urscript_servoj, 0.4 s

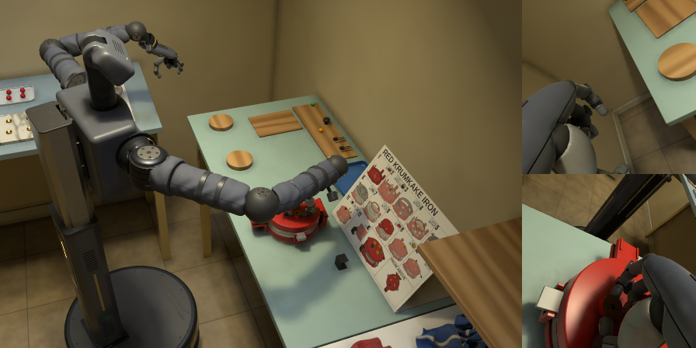R joints 86 60 -93 71 117 -108 -132, 463 -414 76, 0 0 -100, -83 56 -1, 11, tips 17 28 106, 18 65 107, 6 43 65, -10 41 58, -21 41 53. L joints 124 94 -112 120 83 -66 18, 452 402 183, 0 0 -100, -98 18 0, 42, tips 15 -7 118, 15 -86 120, 7 -43 74, -10 -40 66, -21 -39 59. Torso joints 685. Base. Camera -355 -1297 1295, 45 60 -66, 82 -58 4
servoj([1.4986, 1.0486, -1.6295, 1.2467, 2.0422, -1.8888, -2.2972]) # right
rq_move(225) # right
set_thumb([0.017, 0.028, 0.106]) # right
set_index([0.018, 0.065, 0.107]) # right
set_middle([0.006, 0.043, 0.065]) # right
set_ring([-0.010, 0.041, 0.058]) # right
set_little([-0.021, 0.041, 0.053]) # right
servoj([2.1623, 1.6385, -1.9581, 2.0956, 1.4492, -1.1446, 0.3121]) # left
rq_move(143) # left
set_thumb([0.015, -0.007, 0.118]) # left
set_index([0.015, -0.086, 0.120]) # left
set_middle([0.007, -0.043, 0.074]) # left
set_ring([-0.010, -0.040, 0.066]) # left
set_little([-0.021, -0.039, 0.059]) # left
set_torso([0.685])
set_base([0.000, 0.000, 0.0000])

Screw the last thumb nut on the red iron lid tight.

servoj([1.4409, 1.2785, -1.5644, 1.3998, 2.2038, -1.4704, -1.6417]) # right
rq_move(255) # right
set_thumb([0.018, 0.035, 0.104]) # right
set_index([0.019, 0.057, 0.104]) # right
set_middle([0.006, 0.044, 0.063]) # right
set_ring([-0.010, 0.042, 0.056]) # right
set_little([-0.021, 0.042, 0.051]) # right
servoj([2.1646, 1.6385, -1.9556, 2.0953, 1.4515, -1.1485, 0.3112]) # left
set_ring([-0.010, -0.040, 0.065]) # left
set_torso([0.684])
set_base([0.000, 0.000, 0.0002])
